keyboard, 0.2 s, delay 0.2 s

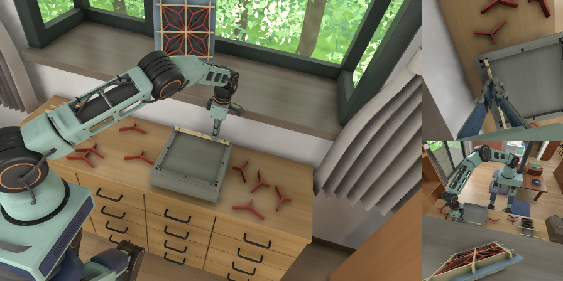R 111 803 866, -1 100 0, -25 0 -97, 5. Base. Camera 934, 8 69 72, 99 -12 0

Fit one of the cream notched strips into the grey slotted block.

> f5 w1 x5
